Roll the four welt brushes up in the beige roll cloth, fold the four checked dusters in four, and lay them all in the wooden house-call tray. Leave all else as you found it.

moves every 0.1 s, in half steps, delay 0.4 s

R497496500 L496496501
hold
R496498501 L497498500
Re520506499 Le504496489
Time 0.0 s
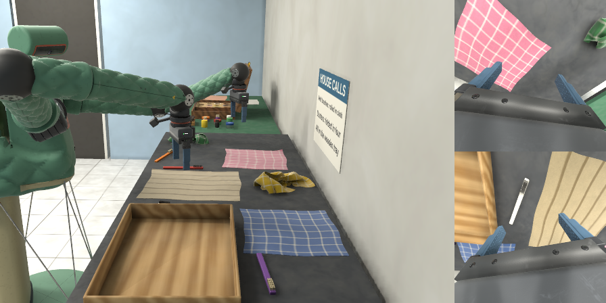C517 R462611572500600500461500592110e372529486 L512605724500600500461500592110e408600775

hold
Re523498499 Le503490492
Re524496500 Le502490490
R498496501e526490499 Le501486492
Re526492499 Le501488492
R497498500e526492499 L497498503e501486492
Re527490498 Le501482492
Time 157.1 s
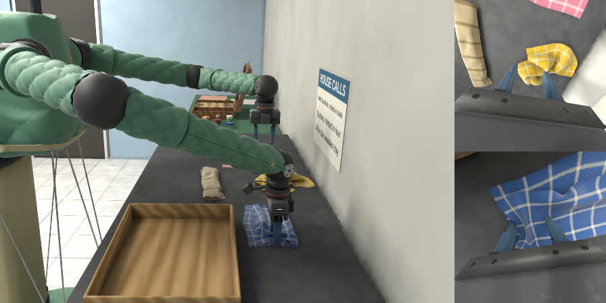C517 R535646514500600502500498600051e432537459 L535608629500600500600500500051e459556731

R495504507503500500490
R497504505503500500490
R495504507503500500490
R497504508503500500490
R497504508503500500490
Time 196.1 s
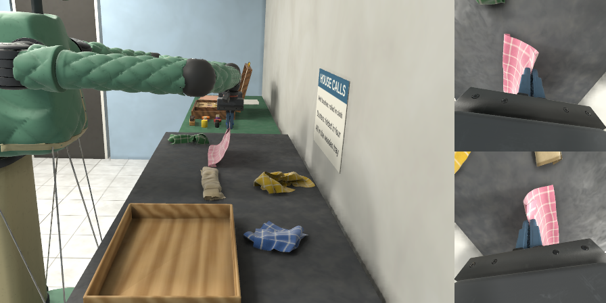C517 R504608678500600500400500500002e472538555 L504608726499600499600501500002e399548796

R539534496 L537534500
R534530497 L534528500
R527524498e496522532 L528524499
R520518499e498514534 L520518499
R514510498 L513512499
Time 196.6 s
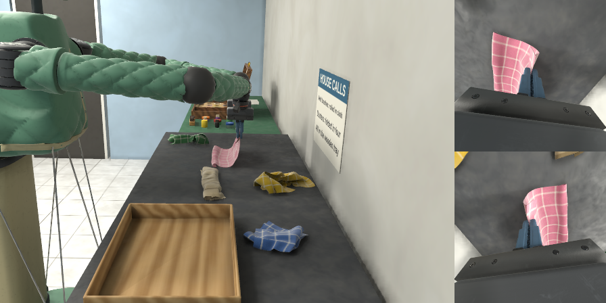C517 R515618678500600500400500500002e472544559 L515618726499600500600501500002e407552791

R506504498
L500498497
hold
hold
hold
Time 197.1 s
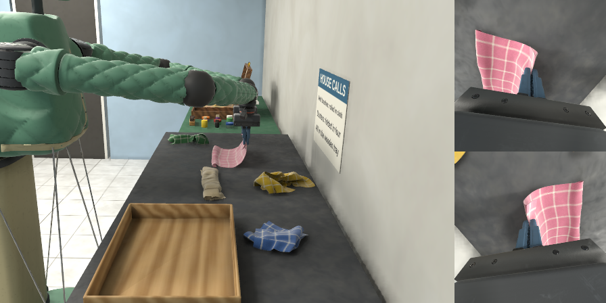C517 R521623678500600500400500500002e472545562 L520624726499600500600501500002e410554789

R505492496 L507492499
R513488497 L514486498
R519484497 L520482499
R521484497 L523484499
R524484497 L523486499
R524488497 L523488499
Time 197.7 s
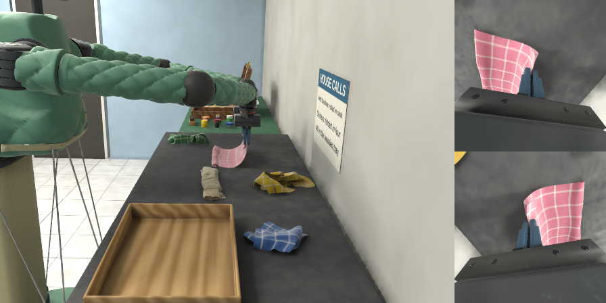C517 R522623678500600500400500500002e472545562 L522623726500600499600500500002e412554788

R523494499 L523492499e530502477
R523498499 L524496500e532502475
R524502497 L526502499
R523506496 L524506497
R523506496 L521506497
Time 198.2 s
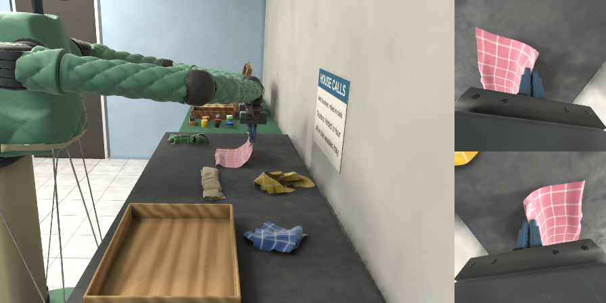C517 R528620678500600500400500500002e471545565 L528620726499600499600501500002e416554785

R520506499 L518504500
R514504498 L514504498
R509502498 L510502499
L503500497
hold
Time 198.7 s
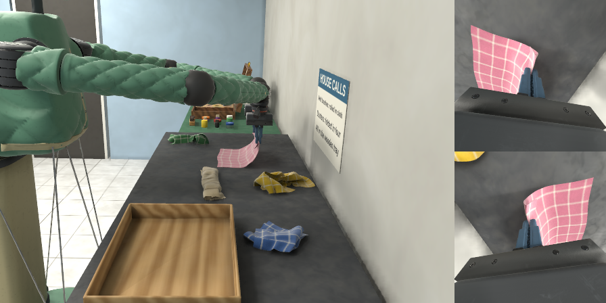C517 R535622678500600500400500500002e471546569 L535622726499600499600501500002e421554781

R497496497
hold
hold
R487498498 L489496499
R475498498 L476498500
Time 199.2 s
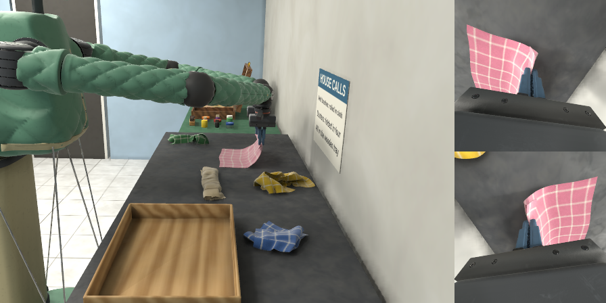C517 R537623678500600500400500500002e471547570 L537623726500600500600500500002e422555780

R463500497e499508508 L462498499
R458500497e500506506 L456500498
R452502497 L452502499
R449506496 L451504498
R452508497 L453506498
R453508498 L456508498
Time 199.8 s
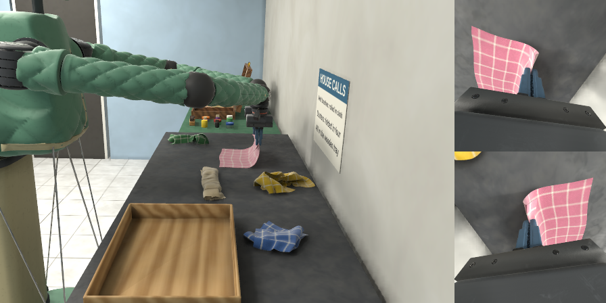C517 R532624678500600500400500500002e471546566 L532624726500600500600500500002e417555784

R458512497 L457510500e488502508
R458518497 L456516498
R458524497e498516510 L458522497
R459526499e498518513 L462528499
R467528499 L467532499
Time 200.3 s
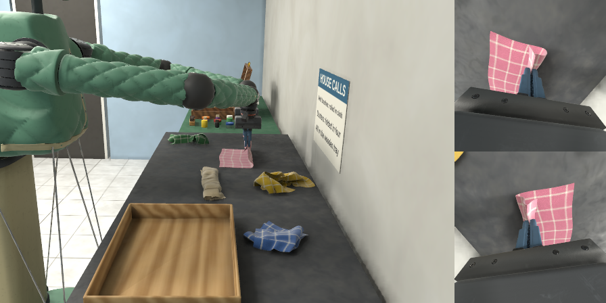C517 R520626678500600500400500500002e471548562 L520626726500600500600500500002e409555789

R476532497 L475532498
R483532499 L483530499
R489532499 L490532498
R493532498 L494532500
R495532497 L494532500
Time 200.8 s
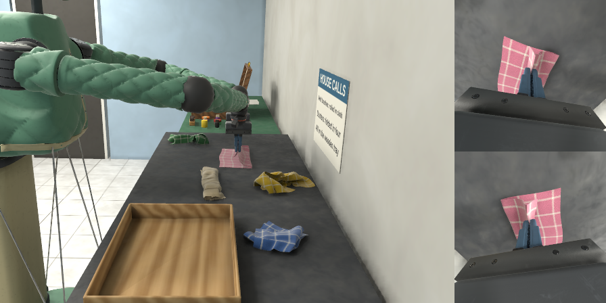C517 R511633678500600500400500500002e471551560 L511633726500600500600500500002e404556792

R495526497 L496526498
R497518497 L496518498
R497510497
R499502498
hold
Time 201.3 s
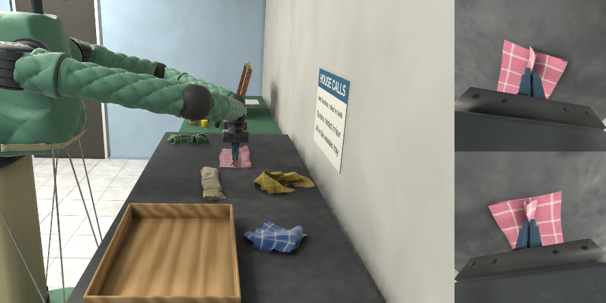C517 R509643678500600500400500500002e470557561 L509643726499600500600501500002e404559791

R497496497
L499496498
hold
R495496497500500500514 L496496498502500499514
R489498496500500500508 L489496499502500499508
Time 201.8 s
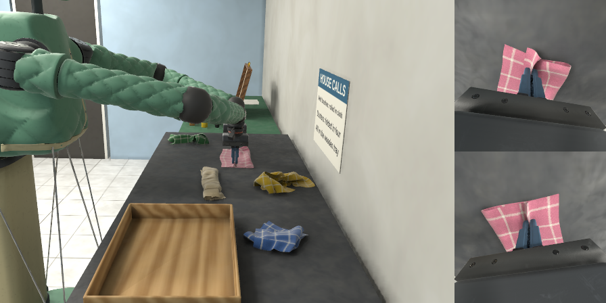C517 R509645678500600500400500500002e470558561 L509645726500600500600500500002e404560791

R485498498500500500518 L483496499500500500518
R482496500e498504513 L482496497
R482496500500500500512e498504513 L482496497500500500516
R483496499e498506513 L482496497
R482496497500500500510 L482498497500500500510
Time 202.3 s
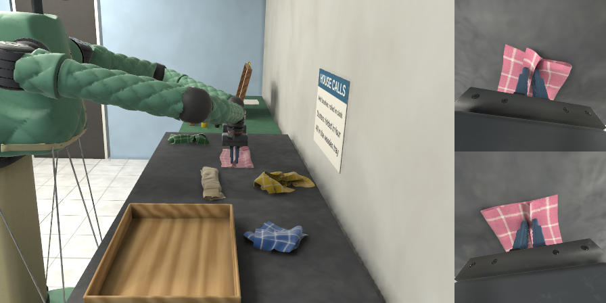C517 R508645678500600500400500500010e470558560 L508645726500600500600500500010e402560792

R482496497 L485498498
R483496499500500500510 L483496499500500500511
R483496499 L483496499
R486496499 L486496499
hold
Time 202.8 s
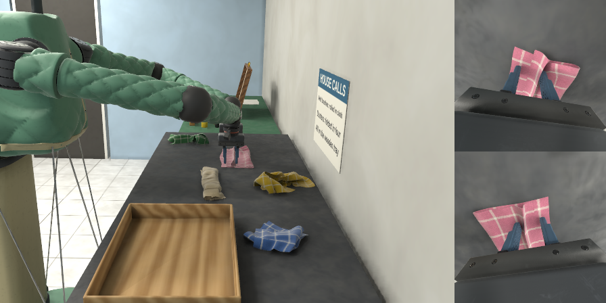C517 R503645678500600500400500500040e470557559 L503645726500600500600500500039e400559794

R496490498 L496488498
R496476498 L495474497
R495464497500500500505 L495462497500500500504
R495460497 L495460497
R495468497 L496470498
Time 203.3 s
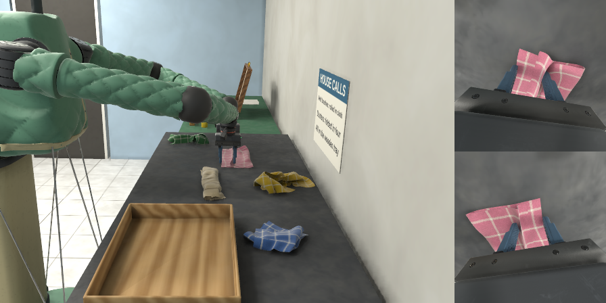C517 R501645678500600500400500500050e470557559 L501645726500600500600500500050e398559795

R496482498 L496484498
hold
L499496498
hold
hold
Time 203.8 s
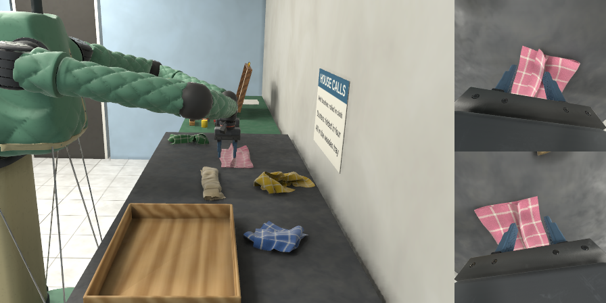C517 R500637678500600500400500500055e471554557 L500637726500600500600500500054e397557796

hold
R506496498500500500488 L506496498500500500489e521500490
R514498501500500500477e498506523 L515498495500500500477
R521500503e498504525 L522498494
R523498502502500499481 L523500493500500500465
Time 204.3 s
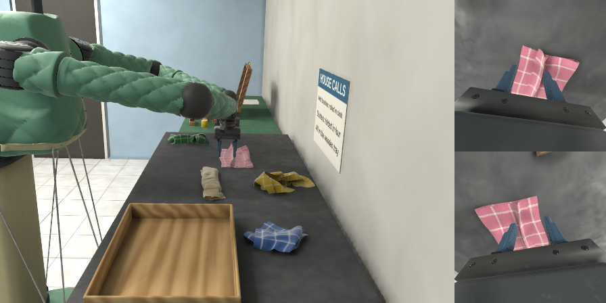C517 R500637678500600500400500500055e471554557 L500637726500600500600500500054e397557796

R518500500 L519500494
R513500499 L515500495
R506504500 L505502496
R500508500 L500508497
R497514500 L499514498
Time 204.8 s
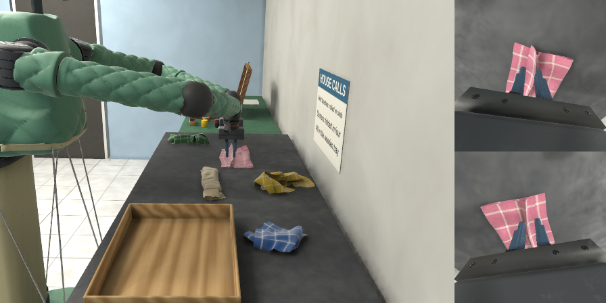C517 R505638679500600500400500500020e471553559 L505638725500600500600500500019e401557793

R499518498 L500518497
R500520497 L499520498
R500520497 L499520498
R499516498 L499516498
R496512498 L497510497
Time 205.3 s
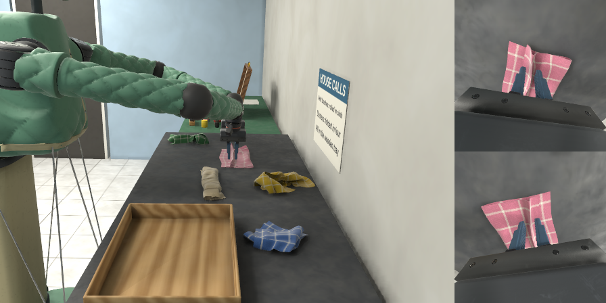C517 R506641679500600500400500500020e470556560 L507641725500600500600500500019e403558792

hold
hold
L499498498
hold
R499498498500500500506 L497498500500500500506
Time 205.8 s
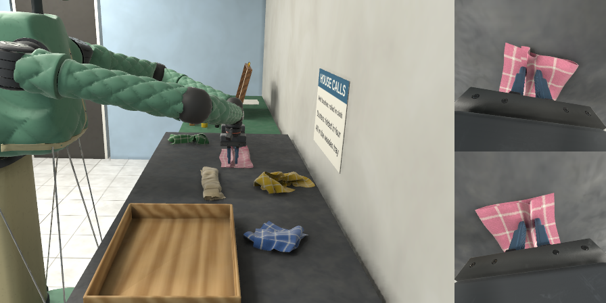C517 R506646679500600500400500500020e470558561 L507646725500600500600500500019e403560792

R496498498 L494498500
R493498498500500500512 L493498498502500499513
R490498498 L490498498
R490498498500500500506 L490498498500500500506
R490498498 L490498498
R490498498500500500507 L490498498500500500506
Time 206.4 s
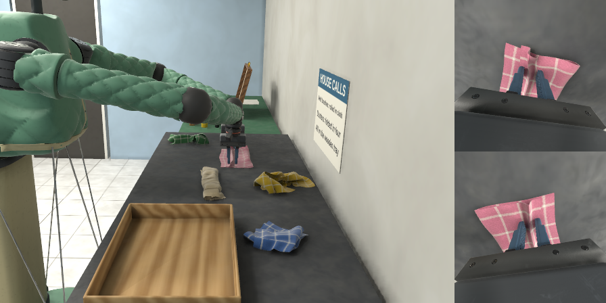C517 R506646679500600500400500500032e470558561 L506646725500600500600500500032e403560792

R490498498e499500514 L490498498
R490498498500500500506e499504517 L490498498500500500506
R490498498 L490498498
R492498499500500500506 L490498498500500500506
R492498499 L490498498
